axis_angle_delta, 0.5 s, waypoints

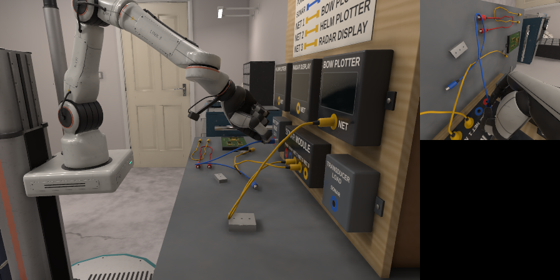R 666 -201 984, 77 -31 -56, 10 93 -36, 2, tips 28 49 155, 26 81 157, 9 65 87, -15 62 78, -32 60 71. Base. Camera 449 -959 1175, 5 97 -23, 100 -5 -1

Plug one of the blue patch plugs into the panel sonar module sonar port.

position: 0.0 0.0 0.0; rotation: -0.43 -0.23 -0.87 0.1; gripper: 0.0; thumb: 0.1 1.0 -0.5; index: 0.1 -0.8 -0.4; middle: 0.0 0.0 0.0; ring: 0.0 0.0 0.0; little: 0.1 -0.1 0.1
base: 0.0 0.0 0.0
